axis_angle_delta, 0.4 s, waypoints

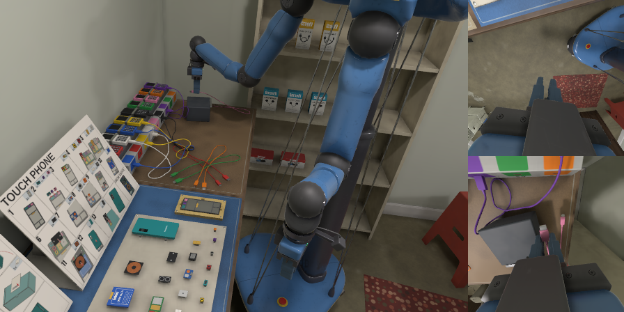R 327 -632 101, 0 -1 -100, -24 -97 1, 15. L 324 468 113, 0 0 -100, -72 -70 0, 13. Base. Camera 656 936 792, -28 -78 -55, -96 28 8

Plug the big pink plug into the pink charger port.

right position: 2.0 2.8 2.3; rotation: 0.25 0.03 -0.97 1.8; gripper: 0.0
left position: 0.0 0.0 0.0
base: 0.0 0.0 0.0
